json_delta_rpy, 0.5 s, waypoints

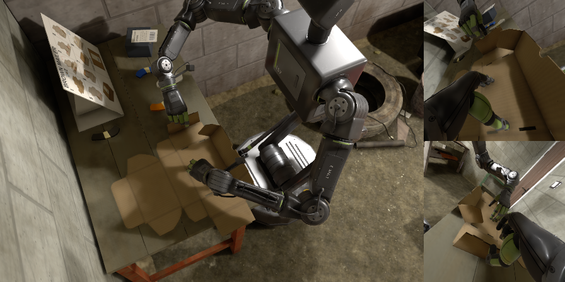R 440 -117 872, 2 29 -96, 4 95 30, 23, tips 16 23 104, 16 77 107, 6 44 75, -10 40 66, -22 39 60. L 444 101 816, -6 -5 -100, -27 96 -3, 96, tips 15 11 123, 21 -105 125, 3 -107 125, -12 -107 121, -28 -103 103. Base. Camera 613 589 1995, -18 -45 -87, -91 41 -2

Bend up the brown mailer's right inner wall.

{"right": {"position": {"x": 1.9, "y": 41.8, "z": -17.6}, "rotation": {"roll": -7.3, "pitch": 0.5, "yaw": 0.0}, "grip": 0.31, "thumb": {"thumb_x": -0.9, "thumb_y": -8.2, "thumb_z": 2.7}, "index": {"index_x": 0.0, "index_y": 0.3, "index_z": 0.0}, "middle": {"middle_x": 0.0, "middle_y": 0.2, "middle_z": -0.5}, "ring": {"ring_x": 0.0, "ring_y": 0.1, "ring_z": 0.7}, "little": {"little_x": 0.5, "little_y": 0.3, "little_z": -0.3}}, "left": {"position": {"x": -3.8, "y": -0.3, "z": -15.7}, "rotation": {"roll": 1.0, "pitch": 1.9, "yaw": -0.6}, "thumb": {"thumb_x": 1.8, "thumb_y": -3.4, "thumb_z": 0.7}, "index": {"index_x": 0.3, "index_y": -0.7, "index_z": -0.6}, "middle": {"middle_x": 3.0, "middle_y": -3.8, "middle_z": 0.3}, "ring": {"ring_x": 0.0, "ring_y": -0.2, "ring_z": -0.1}, "little": {"little_x": -0.2, "little_y": -1.2, "little_z": -1.0}}, "base": {"forward": 0.0, "left": -0.1, "turn_left": 0.0}}
